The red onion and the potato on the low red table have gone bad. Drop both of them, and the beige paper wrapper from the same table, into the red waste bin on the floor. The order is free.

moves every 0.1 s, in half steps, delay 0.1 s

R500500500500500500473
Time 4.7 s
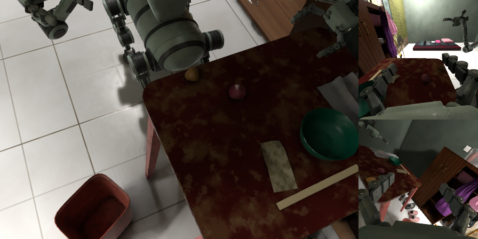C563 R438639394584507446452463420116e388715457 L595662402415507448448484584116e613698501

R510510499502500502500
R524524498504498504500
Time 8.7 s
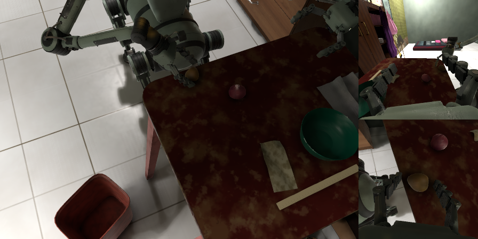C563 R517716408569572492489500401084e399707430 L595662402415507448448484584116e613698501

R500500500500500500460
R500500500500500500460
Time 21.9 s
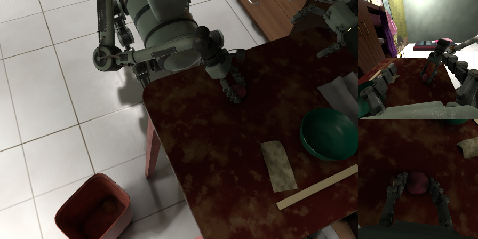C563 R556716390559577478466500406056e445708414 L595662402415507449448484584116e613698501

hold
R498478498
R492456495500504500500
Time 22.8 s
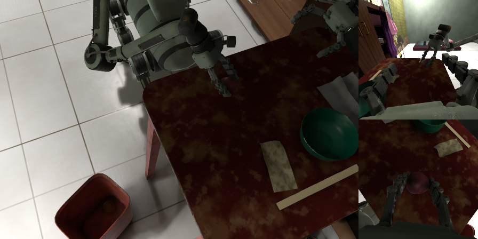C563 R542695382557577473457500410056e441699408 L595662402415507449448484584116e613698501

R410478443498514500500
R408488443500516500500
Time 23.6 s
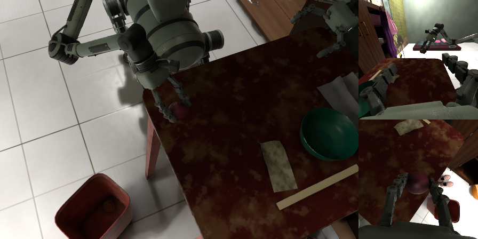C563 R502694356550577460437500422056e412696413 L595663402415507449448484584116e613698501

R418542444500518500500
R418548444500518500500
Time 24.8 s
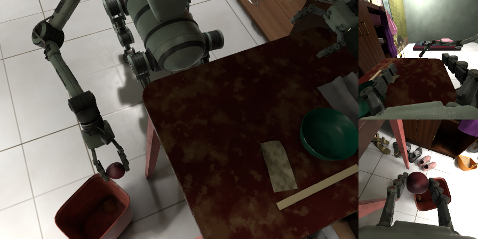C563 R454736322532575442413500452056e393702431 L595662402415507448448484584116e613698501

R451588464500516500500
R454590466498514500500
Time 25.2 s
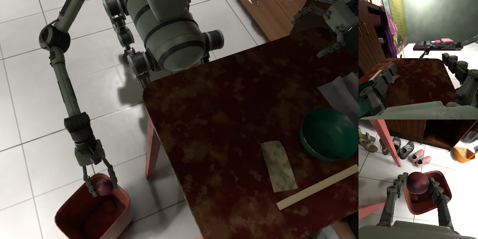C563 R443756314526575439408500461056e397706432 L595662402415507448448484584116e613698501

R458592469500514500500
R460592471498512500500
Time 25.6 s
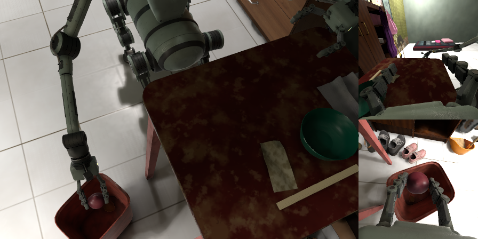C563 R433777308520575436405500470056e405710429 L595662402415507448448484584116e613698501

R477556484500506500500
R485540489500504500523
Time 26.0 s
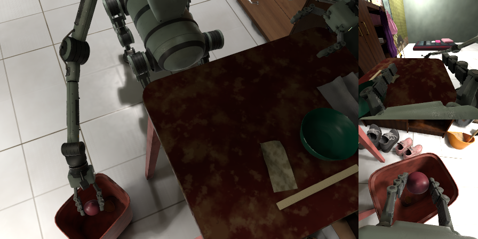C563 R428788305517575436403500474057e414711424 L595662402415507448448484584116e613698501

R502500498
hold
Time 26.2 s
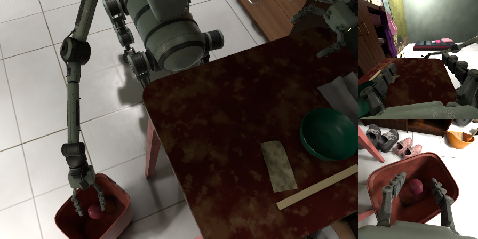C563 R428788305517574435403500475074e415711423 L595662402415507448448484584116e613698501

hold
hold
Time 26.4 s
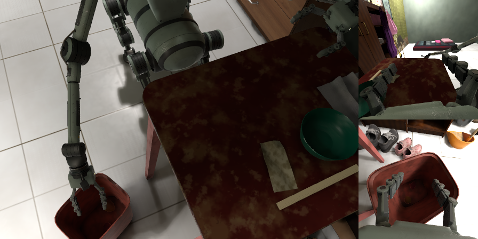C563 R428788305517575435403500475080e415711423 L595662402415507448448484584116e613698501

hold
hold
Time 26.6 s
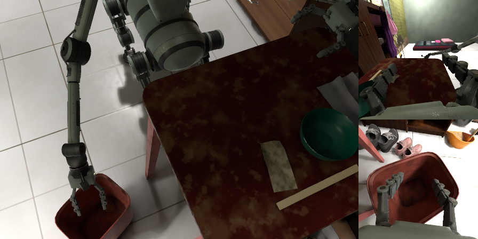C563 R428788305517575436403500475080e415711423 L595662402415507448448484584116e613698501

hold
hold
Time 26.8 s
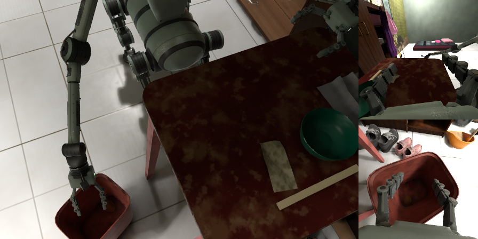C563 R428788305517575436403500475080e415711423 L595662402415507448448484584116e613698501

hold
hold
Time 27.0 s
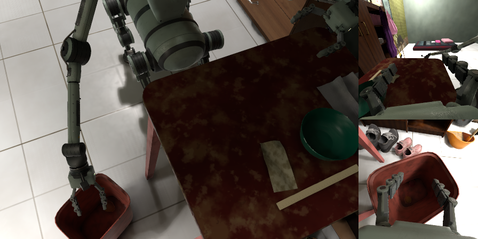C563 R428788305517575436403500475080e415711423 L595662402415507448448484584116e613698501

hold
hold
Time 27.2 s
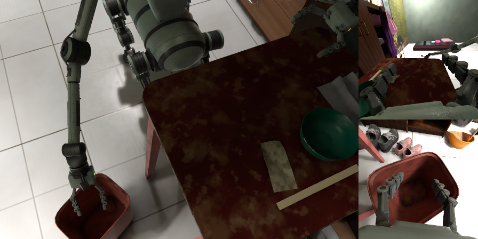C563 R428788305517575436403500475080e415711423 L595662402415507449448484584116e613698501

hold
R512482503500498500500
R524462504500496500500
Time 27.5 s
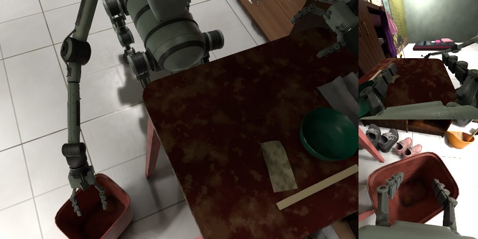C563 R428788305517575436403500475080e415711423 L595662402415507449448484584116e613698501

R536440505500494500500e475502518
R546428506500492500500
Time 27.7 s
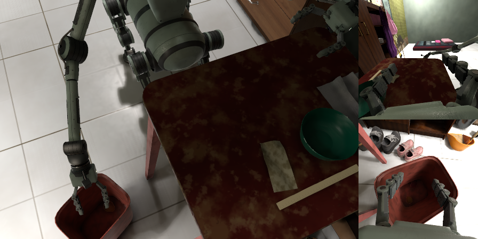C563 R432783305518575436404500473080e412711425 L595662402415507449448484584116e613698501

R552414504500492500500
R556408504500490500500
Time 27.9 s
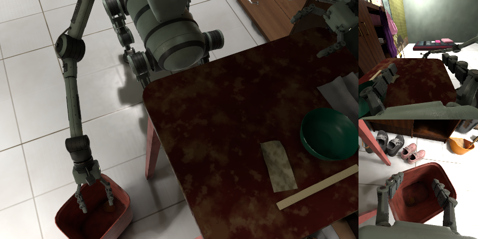C563 R437774306520574436405500470080e410711426 L595662402415507449448484584116e613698501

R558406504500488498500
R556408504500488498500
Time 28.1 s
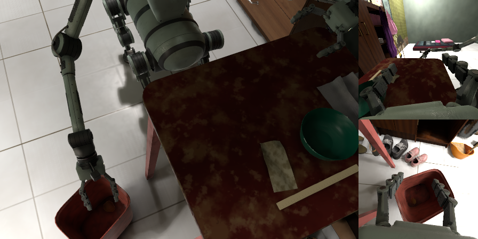C563 R443764306522574437406500467080e407709427 L595662402415507449448484584116e613698501

R558406502498486500500
R558406502498486500500
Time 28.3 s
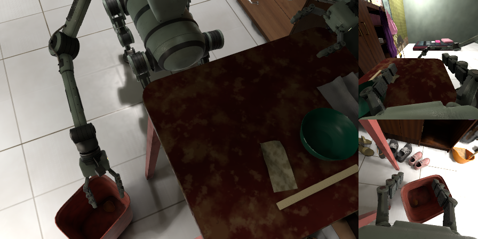C563 R449753307525574438407500462080e406707426 L595662402415507449448484584116e613698501

R560408505500486498500
R560410505500486498500
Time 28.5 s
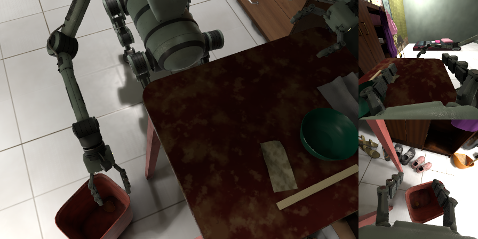C563 R456743307528574439409500458080e405705424 L595662402415507449448484584116e613698501

R562410505500486498500e520482473
R564412505500486500500
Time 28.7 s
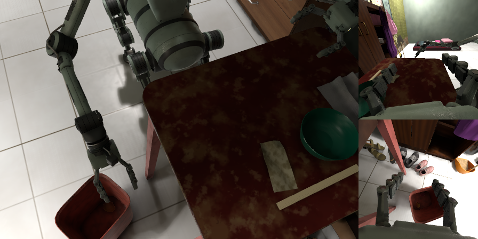C563 R463733308532574440412500453080e406702421 L595662402415507449448484584116e613698501

R570416507500486500500
R575420510500484498480
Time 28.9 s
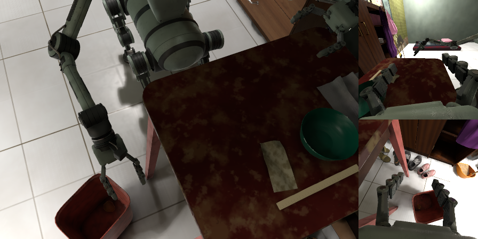C563 R470723309535574442414500448080e409700418 L595662402415507449448484584116e613698501

R579428512500484498500
R585436515498486498500
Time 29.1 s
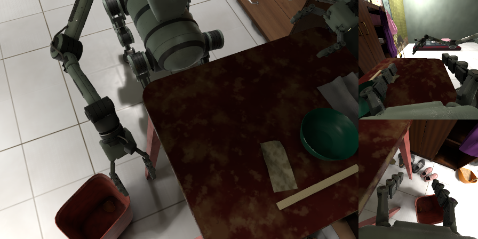C563 R478714310539573444418500443080e412698414 L595662402415507449448484584116e613698501

R593448519498486498500
R598460524500484500500
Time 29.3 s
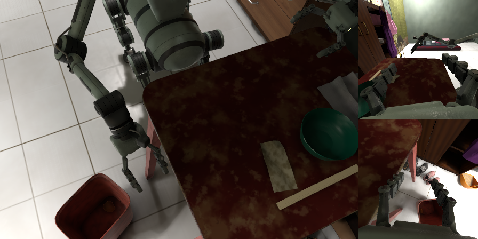C563 R488708312542573446421500439071e417696411 L595662402415507449448484584116e613698501

R600470526500486500500e560496481
R602480528498486498500
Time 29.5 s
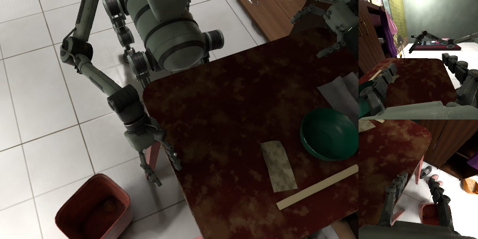C563 R499704314545573449425500434060e423694408 L595662402415507448448484584116e613698501

R604490530498486498500
R606492528500486500500
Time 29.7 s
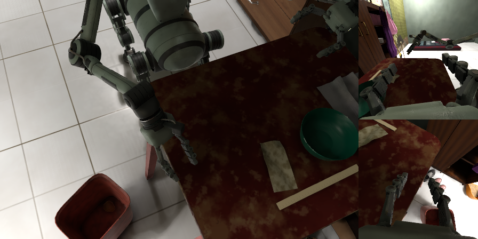C563 R511702318548573451428500431060e429694406 L595662402415507449448484584116e613698501

R606496530500486500500
R604498530498488498500
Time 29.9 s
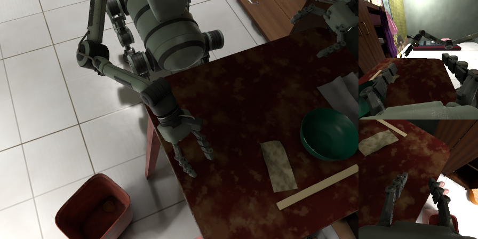C563 R523701321550573453432500427060e436693405 L595662402415507448448484584116e613698501

R604498530498488498500
R604498530500488500500e572492500
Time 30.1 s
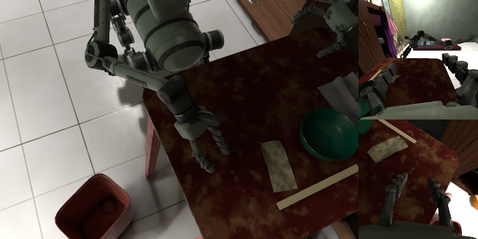C563 R534701324553572455435500424060e443692404 L595662402415507448448484584116e613698501

R604496528500488500500
R604496528500490498500
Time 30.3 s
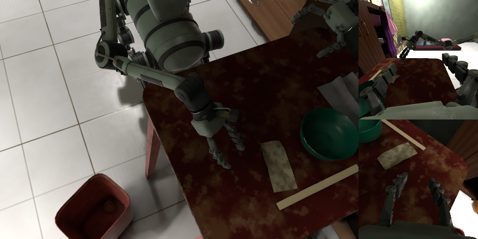C563 R546701327555572458439500421060e451691404 L595662402415507448448484584116e613698501

R594494525498492498500
R583494522498494500500
